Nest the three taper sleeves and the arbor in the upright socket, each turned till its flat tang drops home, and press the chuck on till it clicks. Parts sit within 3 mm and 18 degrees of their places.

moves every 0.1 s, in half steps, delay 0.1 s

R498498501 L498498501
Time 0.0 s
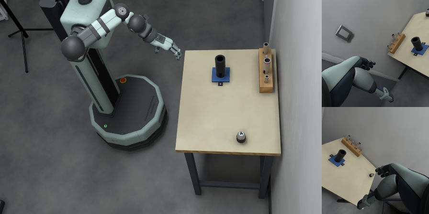C558 R458804497501600501596500471081t513490603i518589604m503590605r489590602e374755476 L492805602499600500404499529080t513510603i518411604m503411605r489410602e428757662

B502498498
B509492494
B518484489
R500504491 B526476483
L502502486 B533469478
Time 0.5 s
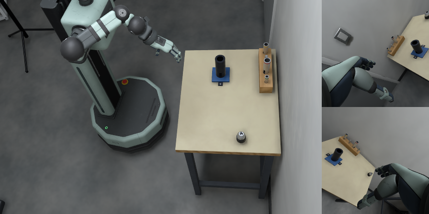C558 R459804491501600500595499469081t513490603i518589604m503590605r489590602e375755472 L496805595499600499405500531080t513510603i518411604m503411605r489410602e432757657

B539463473
B544459471
B546456469
B547455468
B547454467
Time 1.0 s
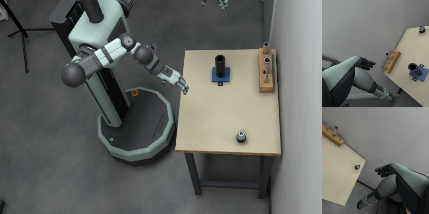C558 R464805451500600501591500459081t513490603i518589604m503590605r489590602e377755445 L511805551499600500409499541080t513510603i518411604m503411605r489410602e453757623

B546456468
B542460472
B537465475
B531471479
B524479484
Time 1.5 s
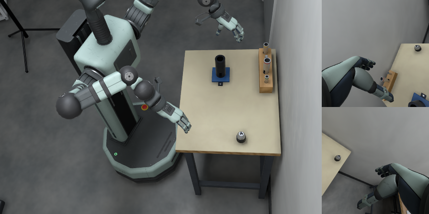C558 R464805411501600501586500449081t513490603i518589604m503590605r489590602e377755414 L521805505499600501414499551080t513510603i518411604m503411605r489410602e472757583

B516486490
hold
hold
hold
hold
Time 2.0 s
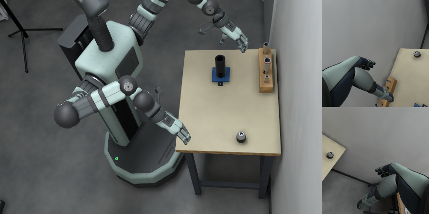C558 R463804404501600501585500447081t513490603i518589604m503590605r489590602e376755405 L523805496499600500415499553080t513510603i518411604m503411605r489410602e476757571

hold
hold
hold
hold
hold
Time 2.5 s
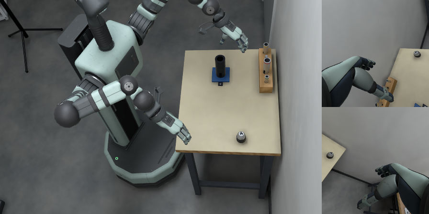C558 R463805403500600501585500447081t513490603i518589604m503590605r489590602e377755405 L523805495499600500415499553080t513510603i518411604m503411605r489410602e477757570

hold
hold
Li499500500m500504500r500501500
Li498500500m500524497r500515501
Li496500500m501545480r500540492
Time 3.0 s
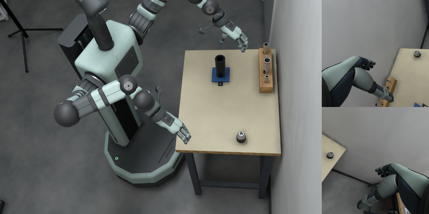C558 R463805403501600501585500447081t513490603i518589604m503590605r489590602e376755405 L523805496499600500415499553080t513510603i517411604m503413605r489411602e477757571

Li496500500m501545466r502553468
Lm501527462r502538454
Lm501510477
Lm501502490
Lm500500497r500500495
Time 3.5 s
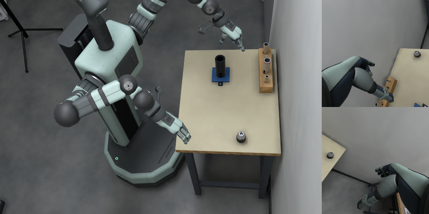C558 R463804404501600500585500447081t513490603i518589604m503590605r489590602e376755405 L523805496499600500415499553060t513511603i513412604m505463565r491466558e477757571

L498500501t500499500i500502500m500500498
L507510506t500496501i500505501
L518522512t500493501i500507498
L536544523500502500500t500491498i500508493
L553564531500504500500t500489492i500508489
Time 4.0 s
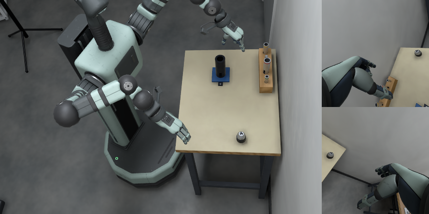C558 R463804403501600501585500447081t513490603i518589604m503590605r489590602e376755405 L526808497499600500415499553050t513505604i513421606m505463563r491466556e478759571

L562574536500504500500t500489488i500508487
L564576537500504500500t500491489i500503494
L563576538499504498500t500497494i500503496
L563576538499504498500t500497499i500501500
L563576538501504497500t500492500i501509497m500500498r500500498
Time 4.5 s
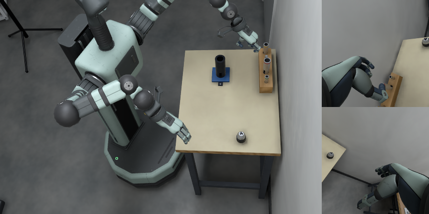C558 R463805404501600500585500447081t513490603i518589604m503590605r489590602e376755405 L543829507499600500417499556032t513492592i513431592m505464562r491466556e484770577

L564576537501504497500t500498499i500499500m500499500r501500500
L562576536499504498500t500494498i501506498m500500499r500500499
L559578535500504500500t499503499i499496500m500500501r500500501
L557578534500504500500
L550576528499504498500t500504500e525550482
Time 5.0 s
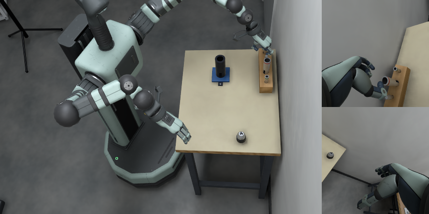C558 R463804404501600500585500447081t513490603i518589604m503590605r489590602e376755405 L560850516499600501420499559026t513487591i513434591m505463562r491466555e490781576

L533564520
L516542511
L503518503
L498504501
hold
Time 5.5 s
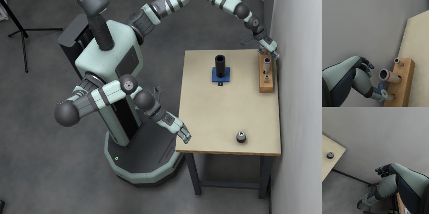C558 R463804404501600500585500447081t513490603i518589604m503590605r489590602e376755405 L567862520500600500421500561030t513490591i513431591m505463562r491466556e494789574

hold
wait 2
L497498499500502500500
L495496498
hold
L496496500
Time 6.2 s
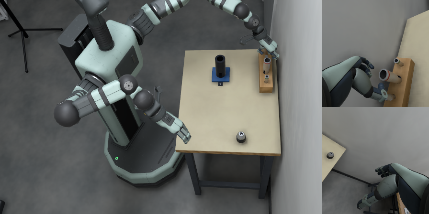C558 R463804404501600500585500447081t513490603i518589604m503590605r489590602e376755405 L567862520500600500421500561030t513490591i513431591m505463562r491466556e494789574

hold
hold
L497506497i500501500
L498514495t500498500
L497524493t500495500i501506499m500500499r500500499
L498528490t500500499i500501500m500501500r501500500
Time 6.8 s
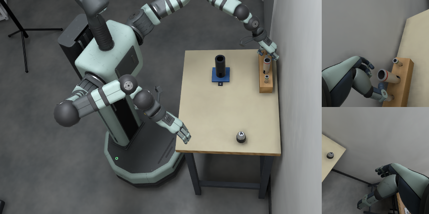C558 R463804404501600500585500447081t513490603i518589604m503590605r489590602e376755405 L567864519500600500421500561029t513489591i513432591m505463562r491466556e494790573

L497526493502498499500t500498499i500501500m500500501r501500500
L497520497t500500499m500500501r500500501
L496510502t500499500r499500500
hold
L498498501
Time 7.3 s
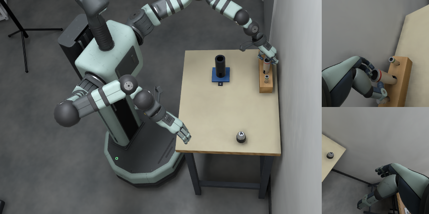C558 R463804404501600500585500447081t513490603i518589604m503590605r489590602e376755405 L567870518500600501421500561026t513487590i513434591m505464563r492466556e495792571

Lt500499500i500501500
Lt501496500i501505500
hold
Li501505500
Lt500498500i500505500
hold
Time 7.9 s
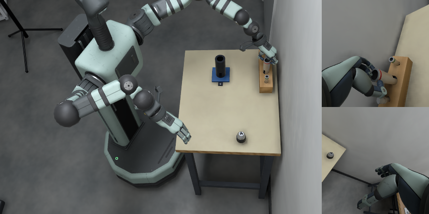C558 R463804404501600500585500447081t513490603i518589604m503590605r489590602e376755405 L567870518500600501421500561020t514484590i514439591m505464563r491466555e495792571

Lt500498500i500500501
Lt500494499i501507498m500500498r500500499
Lt501486495i503515493m500500497r500500497
Lt502480492i504520488
Li504519489m500500497
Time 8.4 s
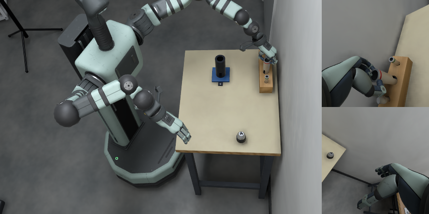C558 R463804404501600500585500447081t513490603i518589604m503590605r489590602e376755405 L567870518500600501421500561016t514481591i514442591m505463561r491466554e495792571

Lt503478491i504522488m500500497r500500498
Lr500500498
L497492499m500500497r500500498
L497486499t502478490r500500498
L497470499499496498500
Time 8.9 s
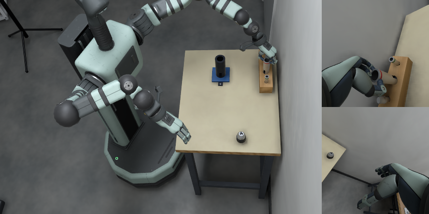C558 R463804404501600500585500447081t513490603i518589604m503590605r489590602e376755405 L567870518500600501421499561016t515481591i514443592m505463557r491466551e495792571

L497450499499494498500t501477489m500500498r500499498
L496430500497490499500
L491412500498486501500
L479402503500482500500m500499498r500499499
L461402506500476500500
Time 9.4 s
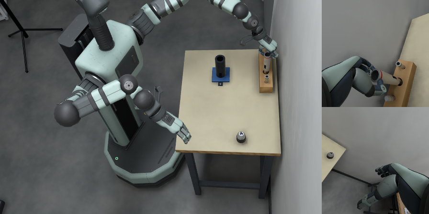C558 R463804404501600500585500447081t513490603i518589604m503590605r489590602e376755405 L566857518500600500416500555015t515481592i514442592m505463554r491465548e493786573

L438418514500470500500e474468531
L420432518500468500500
L407450521501468502500
L400464522501468502500
L396476522501468502500
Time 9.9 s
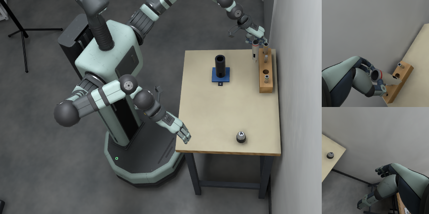C558 R463804404501600500585500447081t513490603i518589604m503590605r489590602e376755405 L550837522500600500405500531016t515481592i514442592m505462553r491464548e485777583

L395484520500470500500
L398490521500470500500e470460507
L404496520501472502500e463440495
L417498519501478502500e465444489
L434498514501482502500e477462488
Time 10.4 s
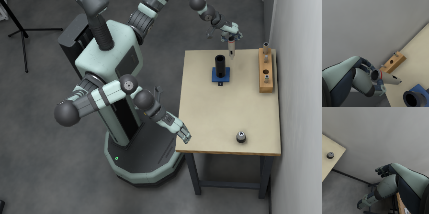C558 R463804404501600500585500447081t513490603i518589604m503590605r489590602e376755405 L524834528501600500400501503016t515481592i514442592m505462553r491464548e476769587

L456498509501488502500e486472489
L473500508501492502500e489478490
L485498505e488482492
L490496502500498500500e490486493
L494496501e495492493
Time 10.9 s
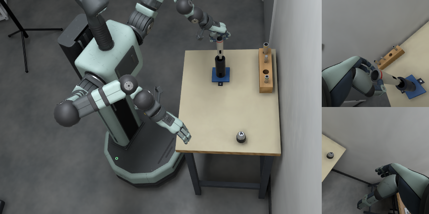C558 R463805404501600501585500447081t513490603i518589604m503590605r489590602e377755405 L513834531500600500400500493016t515481592i514442592m505462553r491464548e472762586

hold
hold
hold
hold
L496500502500504500500
L496506502499506503500
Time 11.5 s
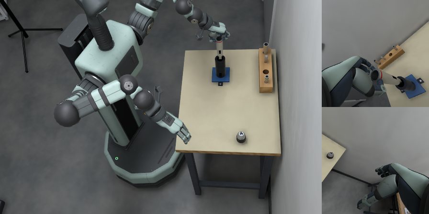C558 R463804404501600500585500447081t513490603i518589604m503590605r489590602e376755405 L513834531500600500400500492016t515481592i514442592m505462553r491464548e471761585

L497512503499506503500
L499516503498504501500
L498520501
L498522501
L496520502
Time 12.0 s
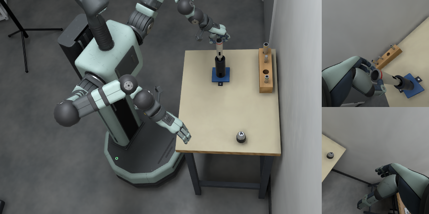C558 R463804404501600500585500447081t513490603i518589604m503590605r489590602e376755405 L513839531498600499400498497016t515481592i514442592m505462553r491464548e472764587

L496522500
L497530499
L498540501
L498554501
L498564501
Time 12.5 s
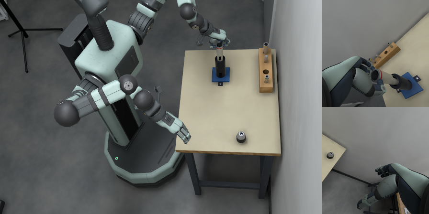C558 R463804404501600500585500447081t513490603i518589604m503590605r489590602e376755405 L513847531498600499400498497016t515481592i514442592m505462553r491464548e476767586

L498558501
L496542502
L496530500
L496526500
L498520501
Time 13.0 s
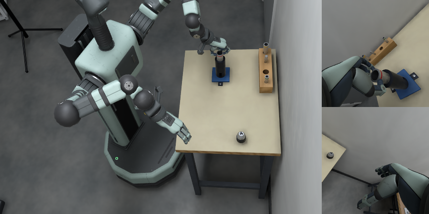C558 R463805404501600500585500447081t513490603i518589604m503590605r489590602e376755405 L513862531498600499400498497016t515481592i514442592m505462553r491464548e483772581

L498516501
L498508501t500478489i505522486r500499499e507512497
hold
hold
hold
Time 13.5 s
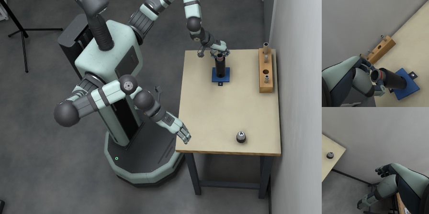C558 R463804404501600500585500447081t513490603i518589604m503590605r489590602e376755405 L513866531498600499400498497016t514481592i514442592m505462553r491464547e485774580

L498500501t500488495i502512494
Lt501500500i500501500
Lt500501500i500499500
hold
Lt500501500i500499500
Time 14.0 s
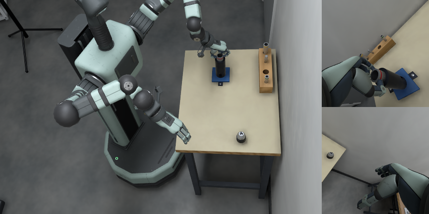C558 R463804404501600501585500447081t513490603i518589604m503590605r489590602e376755405 L513866531498600499400498497017t514482592i514441593m505462553r491464547e485775580

Lt500502500
Lt499505500i499495500r500500501
Lt499507499i499493499m500501504r500501504
Lt499504499i499495499m500502506r500502505
Lt500500499i500499499m500501507r500502506
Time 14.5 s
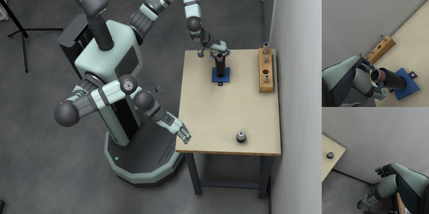C558 R463805404501600500585500447081t513490603i518589604m503590605r489590602e376755405 L513866531498600499400498497026t513488591i513435592m505463555r491464549e485775580

L498490501m500500505
L501476502t500498500m500499504r500501503
L523470507502496499500
L560474517502490499500t500499500
L588486527500488500500r500500501
